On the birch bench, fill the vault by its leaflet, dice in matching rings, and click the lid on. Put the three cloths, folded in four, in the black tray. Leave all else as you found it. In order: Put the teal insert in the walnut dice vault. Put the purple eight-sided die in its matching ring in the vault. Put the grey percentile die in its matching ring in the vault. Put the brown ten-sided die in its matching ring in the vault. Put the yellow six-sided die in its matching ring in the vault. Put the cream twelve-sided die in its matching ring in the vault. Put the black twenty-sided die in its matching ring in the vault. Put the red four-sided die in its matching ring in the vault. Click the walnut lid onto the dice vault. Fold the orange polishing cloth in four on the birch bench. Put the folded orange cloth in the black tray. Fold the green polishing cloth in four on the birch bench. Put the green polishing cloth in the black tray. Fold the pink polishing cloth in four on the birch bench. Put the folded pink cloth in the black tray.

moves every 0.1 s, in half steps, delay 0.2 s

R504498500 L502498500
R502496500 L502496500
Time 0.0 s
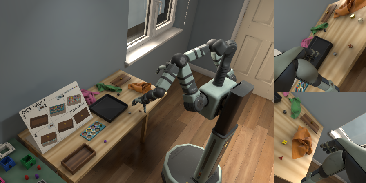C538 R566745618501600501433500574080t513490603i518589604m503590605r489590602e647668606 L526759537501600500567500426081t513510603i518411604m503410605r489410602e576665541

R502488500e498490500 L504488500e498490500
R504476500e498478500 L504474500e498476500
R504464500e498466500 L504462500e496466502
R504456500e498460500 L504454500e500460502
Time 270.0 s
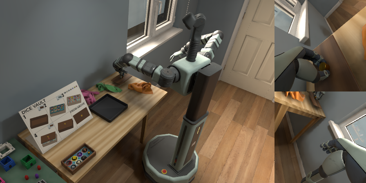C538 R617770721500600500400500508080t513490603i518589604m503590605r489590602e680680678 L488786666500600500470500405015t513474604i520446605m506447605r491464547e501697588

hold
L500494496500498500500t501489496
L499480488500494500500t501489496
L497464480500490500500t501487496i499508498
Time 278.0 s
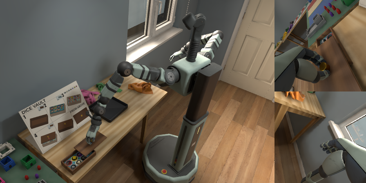C538 R616769721500600500400500508080t513490603i518589604m503590605r489590602e680680678 L450777475500600500533500594014t513474604i520446606m505448605r491464547e497676525

L496498490500500502500i499506498m500501500
L496498490t501492498
L496498490t501488497i499508498m500504499
L496496490t502488496
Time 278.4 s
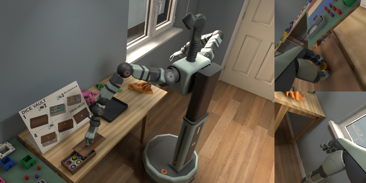C538 R616769721500600500400500508080t513490603i518589604m503590605r489590602e680680678 L449777473500600500533500594015t513474604i520446605m505448604r491464547e496677524

L496496490
L496498490500500502500t501491497i499507498m500503499
L496498490t501492498m500502499
L495498488
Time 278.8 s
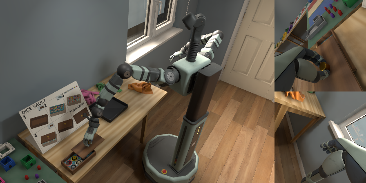C538 R616769721500600500400500508080t513490603i518589604m503590605r489590602e680680678 L447777471499600500533500594014t513473604i520446606m505448605r491464547e496678523

L495498488
L496498490
L496498492500500502500
L496496490
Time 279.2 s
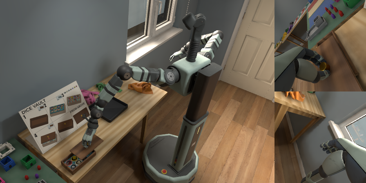C538 R616769721500600500400500508080t513490603i518589604m503590605r489590602e680680678 L446778468499600500533500594014t513474604i520446605m505448605r491464547e496680522

L498498490
L496498490
L496498490
L496496490
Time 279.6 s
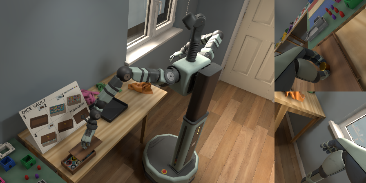C538 R616769721500600500400500508080t513490603i518589604m503590605r489590602e680680678 L444778466498600500533501594014t513474604i520446605m505448605r491464547e496681521

L496496490500500502500
L496498490
L495498488
L496498490
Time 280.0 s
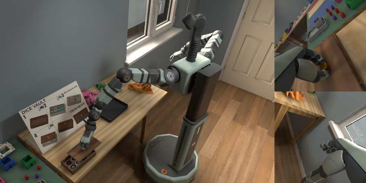C538 R616769721500600500400500508080t513490603i518589604m503590605r489590602e680680678 L443778464498600500533500594014t513474604i520446605m505448605r491464547e496683520

L498498490
L496498490
L496498490500500502500
L496498490
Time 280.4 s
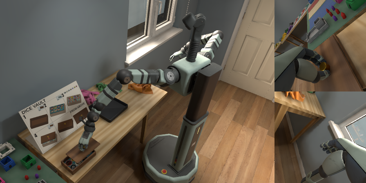C538 R616769721500600500400500508080t513490603i518589604m503590605r489590602e680680678 L442778462497600500533501594014t513474604i520446605m505448605r491464547e496685519

L496498490
L496498492
L496500492
L496500492
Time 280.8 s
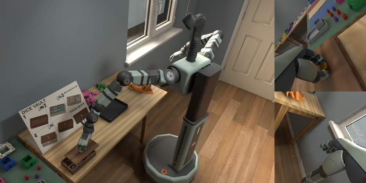C538 R616769721500600500400500508080t513490603i518589604m503590605r489590602e680680678 L440778460496600500533501594014t513474604i520446605m505448605r491464547e496687517

L496502490
L496502490
L496502490
L496500492
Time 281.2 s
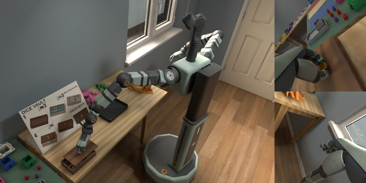C538 R616769721500600500400500508080t513490603i518589604m503590605r489590602e680680678 L439779458497600500534501594014t513474604i520446605m505448605r491464547e496690516

L498500490
L498500492
L496502492
L496502492
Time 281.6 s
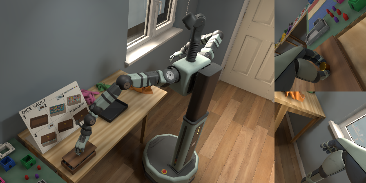C538 R616769721500600500400500508080t513490603i518589604m503590605r489590602e680680678 L437780456497600500533501594014t513474604i520446605m505448605r491464547e496693515

L498502492
L500500496500500502500
hold
L502496500
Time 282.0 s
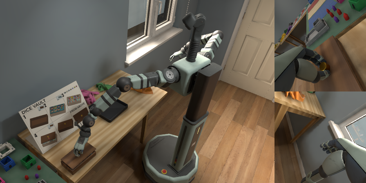C538 R616769721500600500400500508080t513490603i518589604m503590605r489590602e680680678 L436781455497600500533501594014t513474604i520446605m505448605r491464547e496696514

hold
L502498500
L502500500502502502500
L502502500504504502500
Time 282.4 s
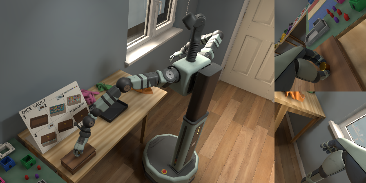C538 R616769721500600500400500508080t513490603i518589604m503590605r489590602e680680678 L436781455496600500533501594014t513474604i520446605m505448605r491464547e496696514

L502502500
L502502498
L502502500
L504502500
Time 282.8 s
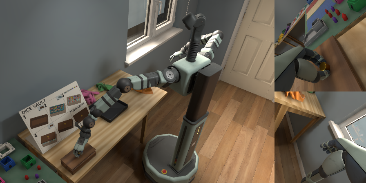C538 R616769721500600500400500508080t513490603i518589604m503590605r489590602e680680678 L436782455495600502535500594014t513474604i520446605m505448605r491464547e497696513

hold
L504500500
L502500500
L502500500
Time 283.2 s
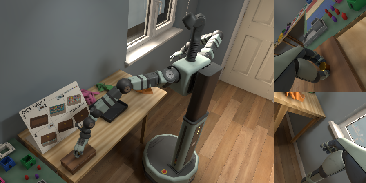C538 R616769721500600500400500508080t513490603i518589604m503590605r489590602e680680678 L436783455495600502535500594014t513474604i520446605m505448605r491464547e497697513

L502500500
L502500500t500492498
L502500500
L502502500
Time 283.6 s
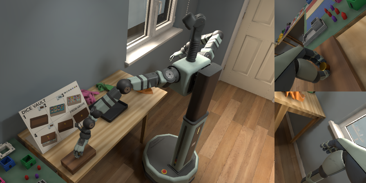C538 R616769721500600500400500508080t513490603i518589604m503590605r489590602e680680678 L436784455495600502535500594014t513474604i520446606m505448605r491464547e497698513

hold
L502498500
hold
hold
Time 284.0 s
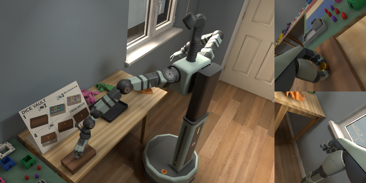C538 R617769721500600500400500508080t513490603i518589604m503590605r489590602e680680678 L436784455495600502535500594014t513474604i520446605m505448604r491464547e497699513

hold
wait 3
L502502500
L502506500
L502506500
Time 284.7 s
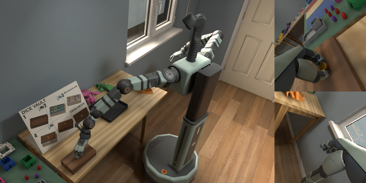C538 R616769721500600500400500508080t513490603i518589604m503590605r489590602e680680678 L436784455495600502535500594014t513474604i520446605m505448604r491464547e497698513

L502508500
L502510500
L502512500
hold
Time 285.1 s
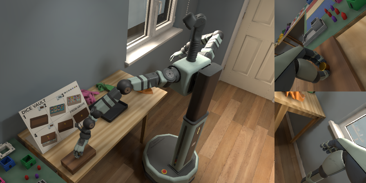C538 R617769721500600500400500508080t513490603i518589604m503590605r489590602e680680678 L435784455495600502535500594014t513474604i520446605m505448604r491464547e497699513

Lt502491498i498507498
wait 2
Lt502490497
hold
Li499508497
Lt502489497m500503499
Lt502487496i499510497m500504499
L502516500t502485495i499511497m500505498
L502520500t503484495m500506498
L502522500
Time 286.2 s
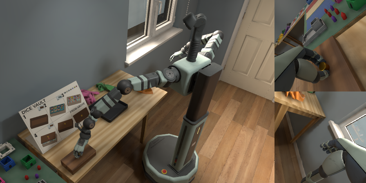C538 R617770721500600500400500508080t513490603i518589604m503590605r489590602e680680678 L435784455495600502535500594014t512473604i520446605m505448604r491464547e497700513

L502522500t502484495i498509498
L502524500
Lt502485495i499508497
L502526500t502486496i499508498m500505498
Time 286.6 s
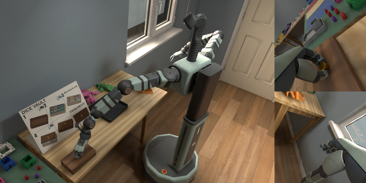C538 R617770721500600500400500508080t513490603i518589604m503590605r489590602e680680678 L435784455494600501535501594013t513473604i520446605m505448604r491464547e497701513

Lt502487496
hold
hold
hold
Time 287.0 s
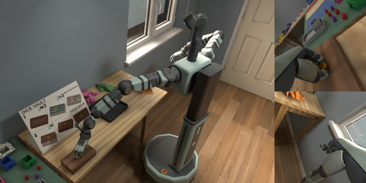C538 R617770721500600500400500508080t513490603i518589604m503590605r489590602e680680678 L435784455494600501535501594013t512473604i520446605m505448604r491464547e497701513

L502528500
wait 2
L494508494500500500500
L498512496502500498500
L502518500
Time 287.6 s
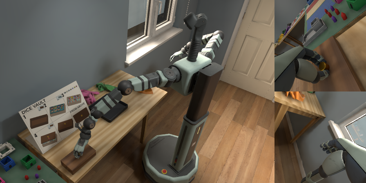C538 R617770721500600500400500508080t513490603i518589604m503590605r489590602e680680678 L435784455494600501535501594013t512473604i520446605m505448604r491464547e497702513

L506514502t502486496i499506498
L506512502i499506498
L504510500
hold
